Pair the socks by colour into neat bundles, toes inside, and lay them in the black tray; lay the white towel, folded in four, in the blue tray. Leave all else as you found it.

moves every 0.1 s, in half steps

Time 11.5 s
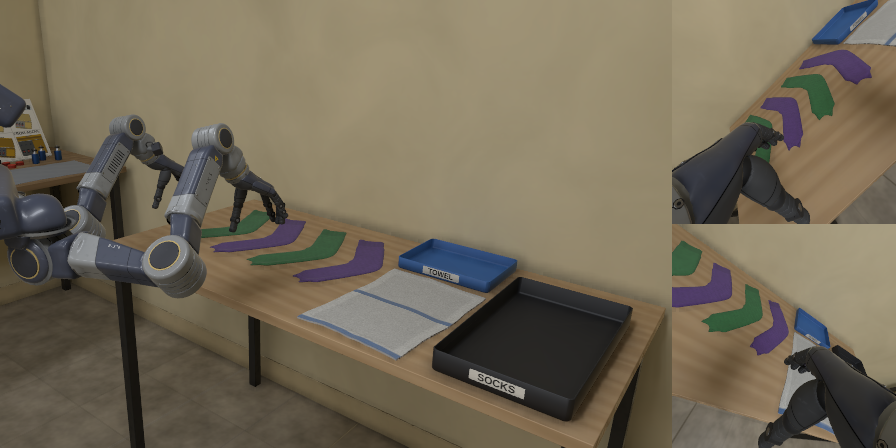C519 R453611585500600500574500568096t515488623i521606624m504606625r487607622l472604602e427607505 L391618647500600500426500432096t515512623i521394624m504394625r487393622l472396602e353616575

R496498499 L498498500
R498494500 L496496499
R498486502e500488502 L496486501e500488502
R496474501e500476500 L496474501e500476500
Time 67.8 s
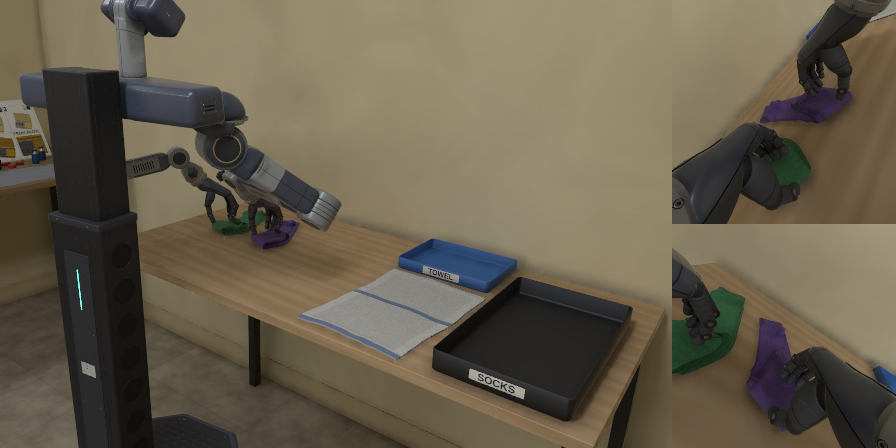C519 R444652692495599511563495577042t515518624i521576626m504575625r487576621l472578610e490612615 L409651714509599492407505464042t515482625i521425625m504424625r488424621l472422609e308620686

L498500498
hold
hold
hold
R498500498 L498502500
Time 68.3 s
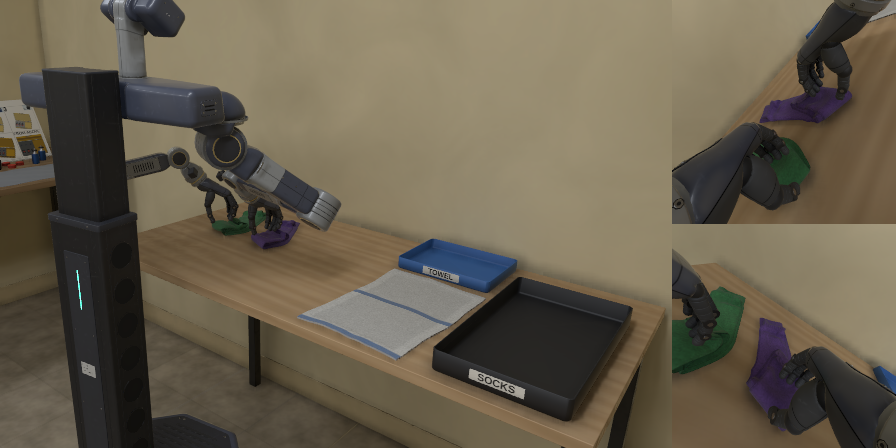C519 R444652692495599511563495577042t515518624i521576626m504575625r487576621l472578610e490612615 L409652714509599492407505464042t515482625i521425625m504424625r488424621l472422609e308620686

R495512495 L492514511
R491526494 L486528520
R493536497 L487536516e494502491
R496536497 L493536507e496504491
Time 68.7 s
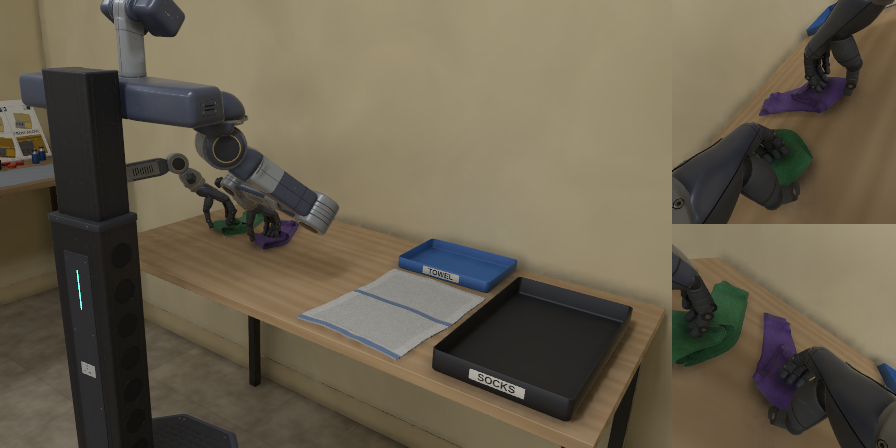C519 R442658691495599511563495577042t515518624i521576626m504575625r487576621l472578610e488614614 L407658717509599492407505464042t515482625i521425625m504424625r488424621l472422609e307620685

R498528498 L498528502
R500518498 L500518500
hold
L498508500i500499501
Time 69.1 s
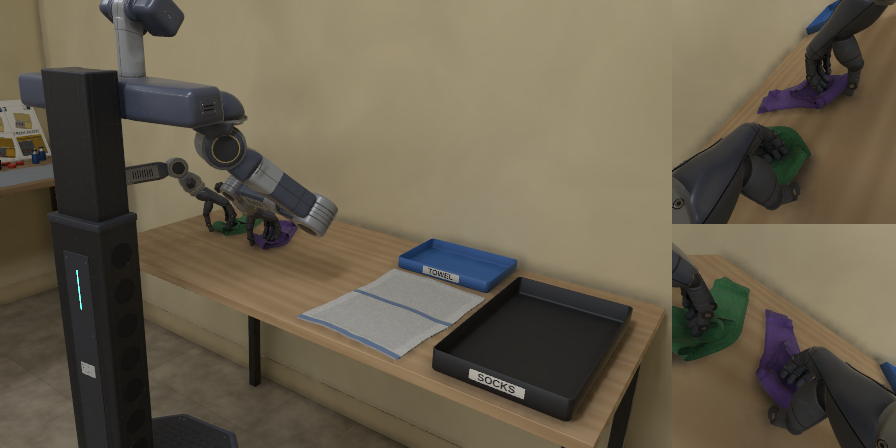C519 R442660691496599511563494577042t515518624i521575626m504575625r487576621l472578610e488615613 L407660717510599493407506464041t515482625i521425625m504426624r488424621l472422609e307621683

Rt500505500i500495500m500497501r500496500l500497500 Lt500495500i500503501m499503501r500503501l500503500
Rt500506500m500496501l500496500 Lt500494500i500504500r500504500l500504500
Ri500494500m500496501r500495500 Li500506500m500503501r500504500l500504500
Rt500504500i500494500m500495500r500496500l500496500 Lt500495500i500507500m500504501r500505500l500504500
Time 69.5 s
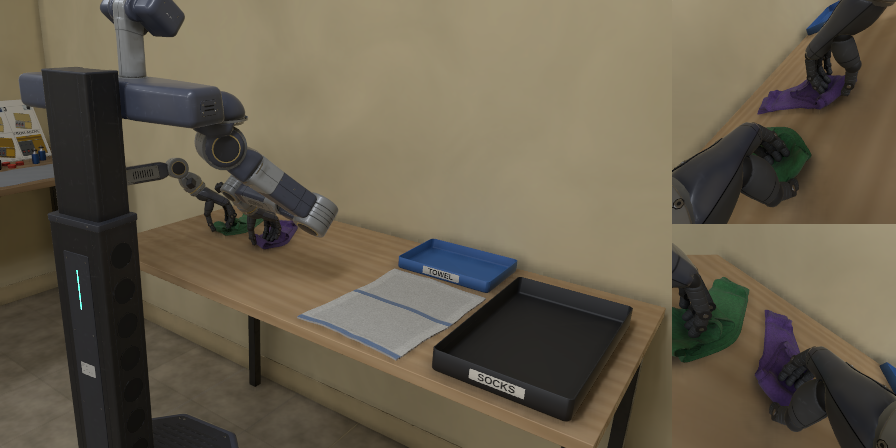C519 R443660691496599512563493577032t515524624i521571626m504571625r487572621l472574610e488615613 L408660718510599493407507464033t515476625i521429626m504428625r488427621l472426609e307622683

R497506495t500504500i500494500m500495500r500496500l500496500 Lt500495500m500504501l500504500
Ri500493499r500496500l500495500 Lt500495500i500507500m500504501r500505500l500505500
Rt500504500i500493499m500496500r500496500l500495500 Lt500495499i500508499m500504500r500505500l500505500
Rt500504500i500493500m500496501r500496500l501494500 Lt500495499i500508499m500504500r500505500l500505500
